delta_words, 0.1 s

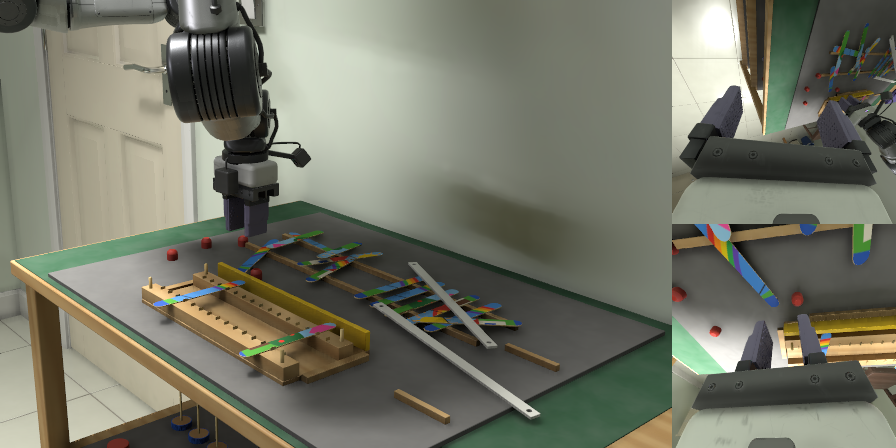R -133 399 1302, 0 100 0, 72 0 -69, 34. L -250 256 1704, 26 92 -30, 58 -40 -71, 94. Base. Camera 492, 0 29 96, 100 -1 0

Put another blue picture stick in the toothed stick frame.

R right 18 up 4 away 49 ccw 2 L right 0 B500500500
